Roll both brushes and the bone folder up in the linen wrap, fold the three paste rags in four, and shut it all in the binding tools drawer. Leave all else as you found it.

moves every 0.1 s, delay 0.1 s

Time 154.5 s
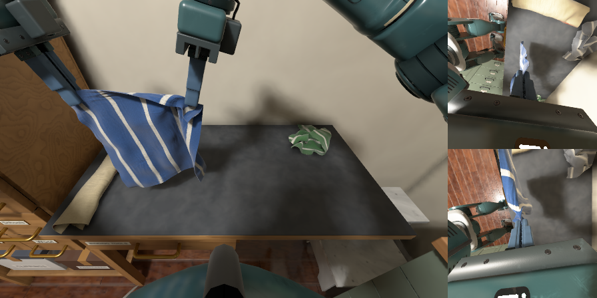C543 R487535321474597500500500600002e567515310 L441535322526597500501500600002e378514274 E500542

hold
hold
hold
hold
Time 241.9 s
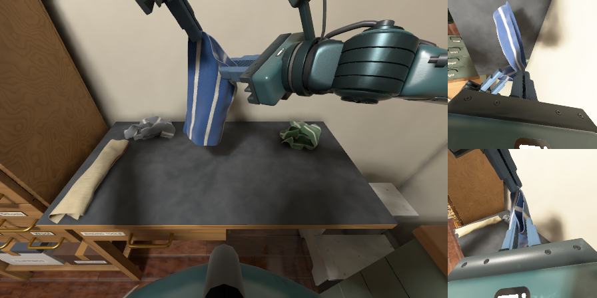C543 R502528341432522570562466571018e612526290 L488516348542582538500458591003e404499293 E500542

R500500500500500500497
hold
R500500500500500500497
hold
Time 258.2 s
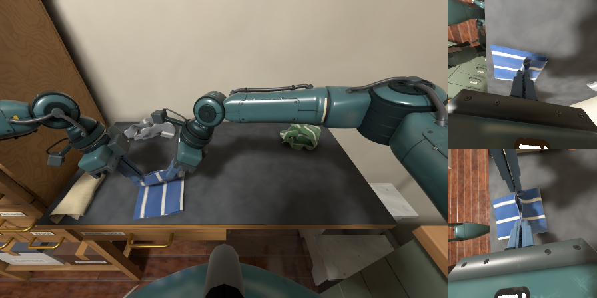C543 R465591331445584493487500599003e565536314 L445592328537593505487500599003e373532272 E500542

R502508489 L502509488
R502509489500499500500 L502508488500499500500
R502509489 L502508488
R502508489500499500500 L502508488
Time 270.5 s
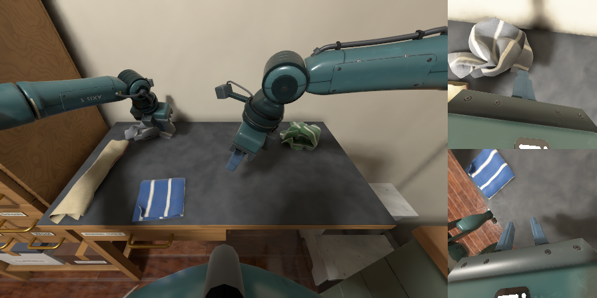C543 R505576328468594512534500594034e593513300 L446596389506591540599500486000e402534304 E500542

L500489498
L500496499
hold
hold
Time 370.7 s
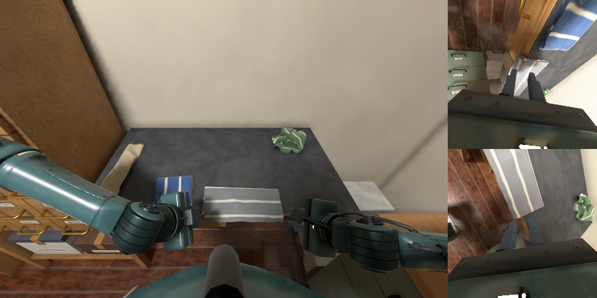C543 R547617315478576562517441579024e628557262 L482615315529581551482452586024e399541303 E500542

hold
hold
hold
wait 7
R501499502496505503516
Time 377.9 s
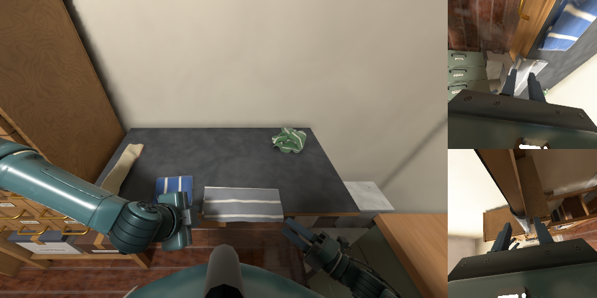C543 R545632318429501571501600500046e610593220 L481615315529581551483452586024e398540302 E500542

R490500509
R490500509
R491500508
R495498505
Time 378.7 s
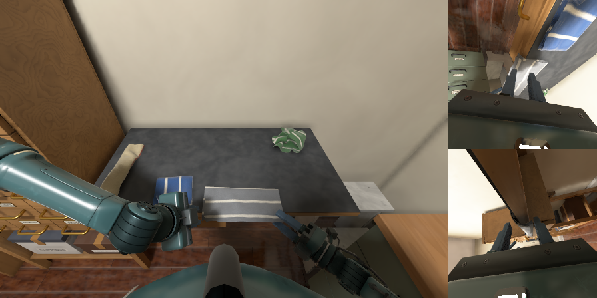C543 R539630323429501571501600499046e609596224 L481615315529581551483452586024e398540302 E500542

R500493497
R500493497
R500493497
R501494496
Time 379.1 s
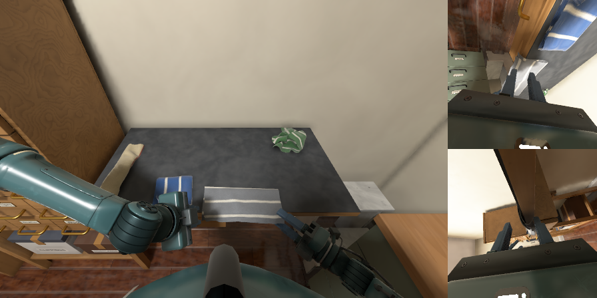C543 R539627322429501571501600499046e610594222 L481615315529581551483452586024e398540302 E500542

R501494496
R500496498
hold
hold
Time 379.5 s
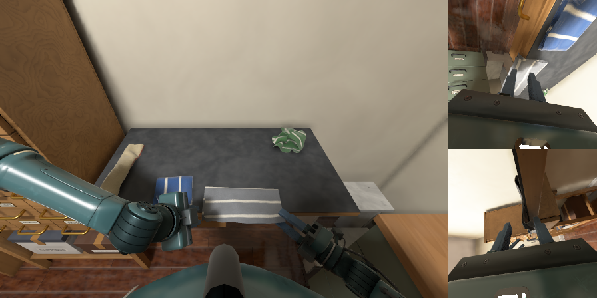C543 R540624320429501571501600499046e611592221 L481615315529581551483452586024e398540302 E500542

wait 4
R500500501501500500497
R500501502
R500502502
R500502502500500500497
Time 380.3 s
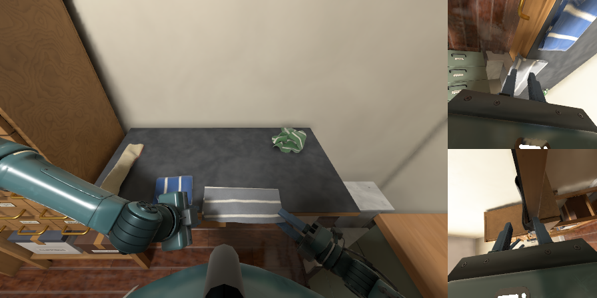C543 R540625321429500571501600500043e611593221 L481615315529581551483452586024e398540302 E500542

R500502502
R500502502500500500497
R500502501
R500501500499500500497
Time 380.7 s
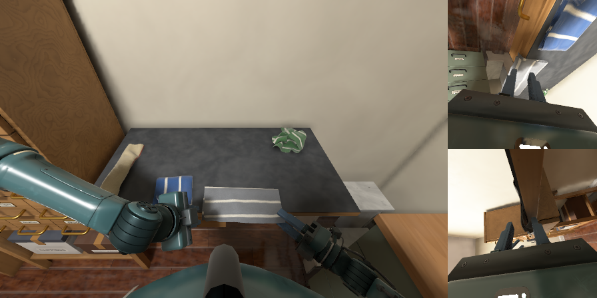C543 R540626322429500571501600500037e610594222 L481615315529581551483452586024e398540302 E500542

hold
R500500500500500500497
hold
R500500500500500500497
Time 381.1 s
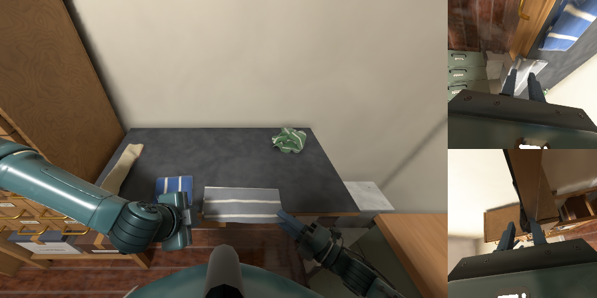C543 R540626322429500571500600500031e610594222 L481615315529581551483452586024e398540302 E500542

hold
R500500500500500500497
hold
R500500500500500500497
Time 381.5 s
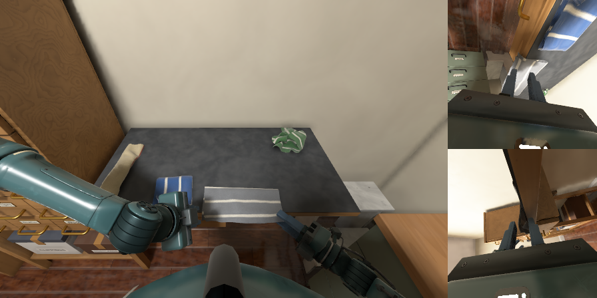C543 R540626322429500571500600500025e610594222 L481615315529581551483452586024e398540302 E500542

hold
R500500500500500500497
hold
R500500500500500500497
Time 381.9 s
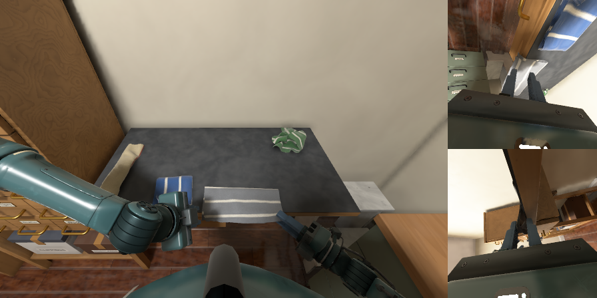C543 R540626322429500571500600500019e610594222 L481615315529581551483452586024e398540302 E500542

hold
R500500500500500500497
hold
R500500500500500500497
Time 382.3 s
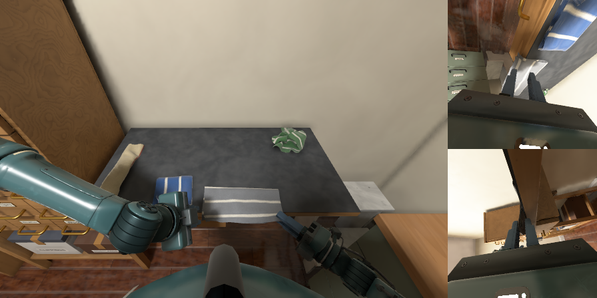C543 R540626322429500571500600500013e610594222 L481615315529581551483452586024e398540302 E500542

hold
R500500500500500500497
hold
R500500500500500500497
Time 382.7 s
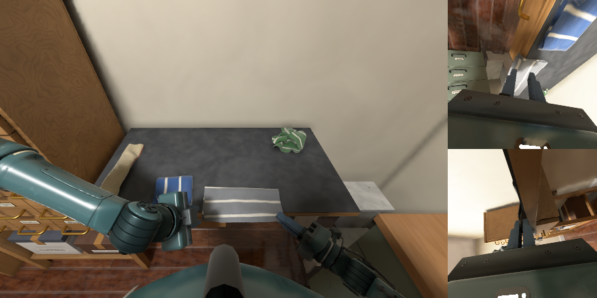C543 R540626322429500571500600500005e610594222 L481615315529581551483452586024e398540302 E500542

hold
hold
hold
hold
R500500500500500500507
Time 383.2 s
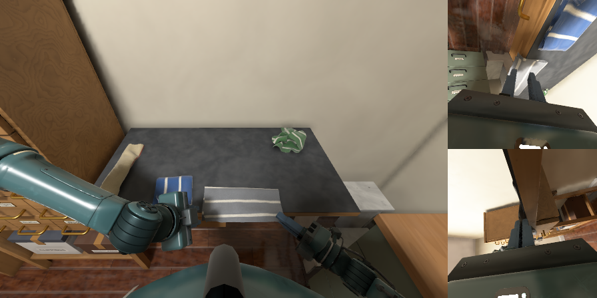C543 R540626322429500571500600500003e610594222 L481615315529581551483452586024e398540302 E500542

hold
hold
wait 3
R500498501 L499499501500500499506
R500488504498500498500 L495494505498501497500e485496490
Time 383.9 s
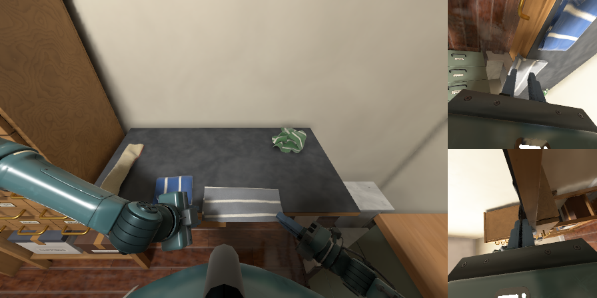C543 R540626322429500571500600500004e610594222 L481615315529581551482452586024e398540302 E500542

R499477507497500497500e508492503 L491487509497502495500e474493480
R498470508496500496500e518483510 L489484512496502494500e470493474
R497470508496500496500e521479515 L489484512496502494500e473491474
R498470509495500495500e521476518 L489484513495502494500
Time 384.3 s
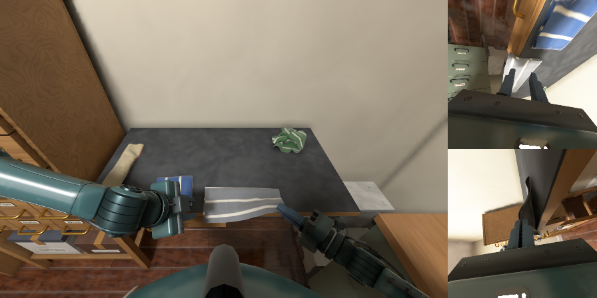C543 R539616324430507571505600495004e615589224 L478610319536581547481457588030e390538295 E500542

R497471509495500495500 L490484513495502493500
R496472510494498493500 L492486512496502492500
R495476510492497492500 L495490511496503492500
R496481509492498492500 L497493510497503493500
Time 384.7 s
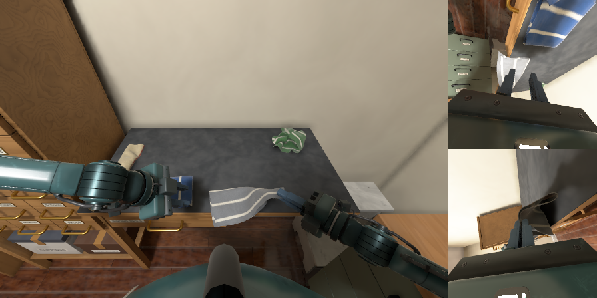C543 R537605328430519568514598487004e623579234 L474604324546579541480465591030e381533286 E500542

R497485507493498492500 L498493508497502495500
R497486506494498493500 L497494506497502495500e496497493
R498485507494498493500e506472524 L497494507498502495500e494502492
R498485508494498493500e503478520 L497494507498502494500e494505492
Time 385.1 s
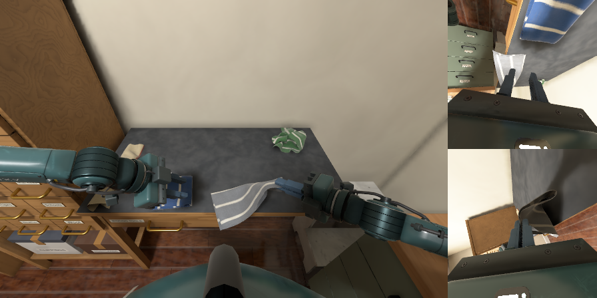C543 R536598331431534564525594477004e630563248 L473601327554577535481470594030e379530282 E500542

R498484508493498492500 L498493508497502494500e496504494
R497482508492498491500 L497493509497502494500e496506494
R496480509491497490500 L497492510496502493500
R495478509490497489500 L496491510496503492500
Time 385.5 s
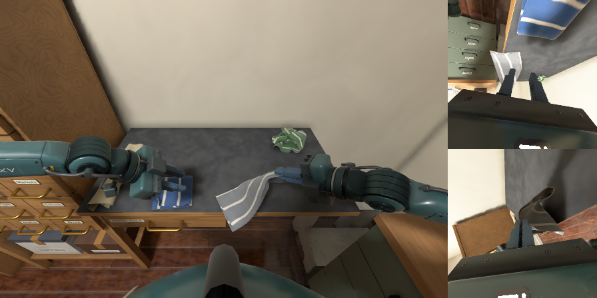C543 R535591334435549558537587468004e630555256 L472598331561573531481476595030e377532279 E500542

R496478509491497489500 L496490510496503492500
R496482506496493489500 L498492508497503493500
R496487504500489489500 L500494506498502494500
R496490503503487488500 L501495504499502494500
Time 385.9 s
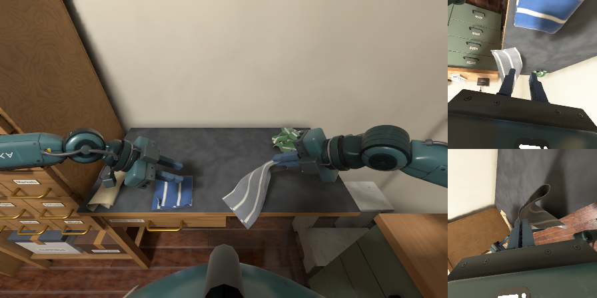C543 R534584337440564548553577464004e628552266 L471594335570567524483483597030e375534277 E500542

R497490503503487488500 L500495503499502495500
R497490503503487488500 L500495504499502495500
R497490503503487488500 L500495504498502495500
R497490504503487488500 L500495504498502494500
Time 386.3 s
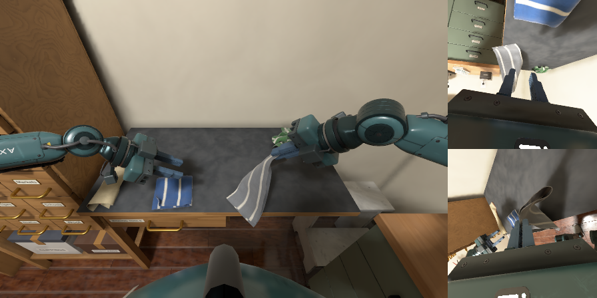C543 R532579338444572540571567479004e625550273 L471592336576562521484486598030e375538277 E500542

R497490504503487488500 L500495504498503494500
R497490503504487488500 L500495504499502495500
R497490503504487488500 L500495504499502495500
R497490503503487488500 L500495504498502495500
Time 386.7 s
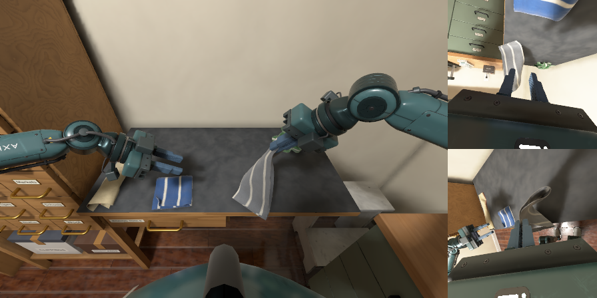C543 R531575339450580534584554497004e621548280 L471589338581556517486489598030e375541277 E500542

R498491504503487488500 L500495504498502495500
R498491504503487488500 L500495504499502495500
R498490504503487488500 L500495503499502494500
R497489504503487488500 L500495503498503494500
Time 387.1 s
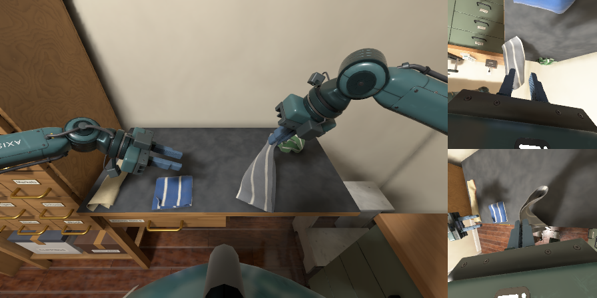C543 R530571341459587529591538516004e615544288 L471587340585550514489492599030e375543277 E500542

R498490504503487488500 L500494504498503494500
R498490504503487488500 L500494505499502495500
R498490504504486488500e487486512 L500495504499502495500
R497491503503485492500e491489508 L500495503499502495500
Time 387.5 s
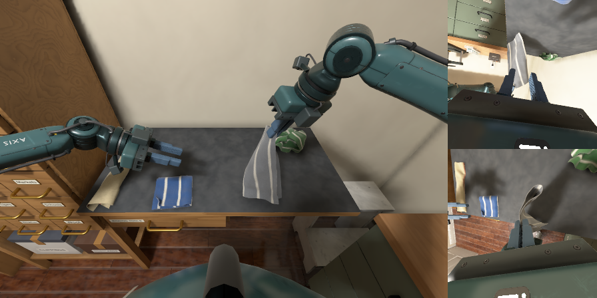C543 R529567342469592526591521535004e609540294 L471585341590544509492495600030e376546278 E500542

R497492502502483495500 L501496502499501496500
R497494501501482497500 L501496503499501496500
R497493501501482497500 L501496502500501496500
R497493501501482497500 L501497502500501496500
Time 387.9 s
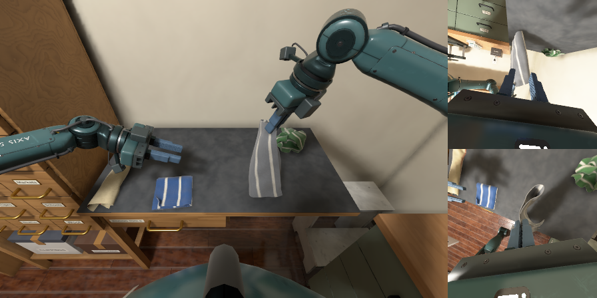C543 R528564343471593521581513557004e606537297 L471583343592538507494497600030e376548279 E500542

R497493501501483497500 L501496502500501496500
R497494501501483498500 L501496502499501496500
R497494502501482498500 L501496503499501496500
R497494502501482497500e495491503 L500496503500502496500
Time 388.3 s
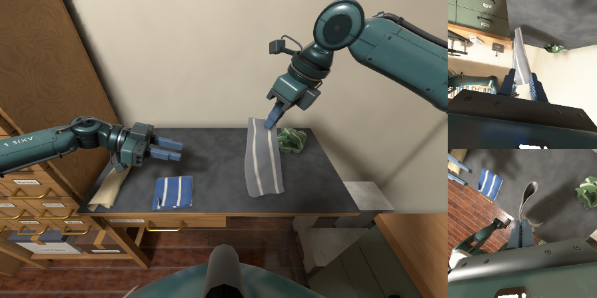C543 R527561344470594515565509576004e603536299 L471582343594532505495498600030e377549279 E500542

R497493501501482497500e493488504 L500496502500502496500
R497493501502482497500 L501496502500501496500
R498493501501482497500 L501496502499501496500
R498494502501483498500 L501496502499501496500
